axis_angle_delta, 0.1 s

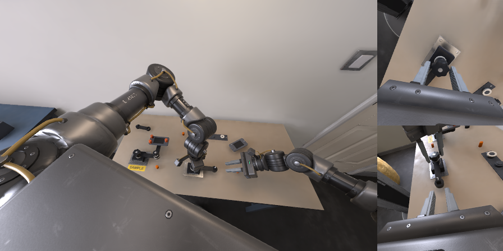R 410 -51 79, -28 77 -57, 94 33 0, 25. L 352 110 68, 0 0 -100, 75 66 0, 48. Head 25 52. Camera 119 32 704, 56 27 -78, 43 -90 0

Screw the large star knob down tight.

right position: 0.0 0.0 0.0
left position: 0.0 0.0 0.0; rotation: 0.00 0.03 1.00 0.8
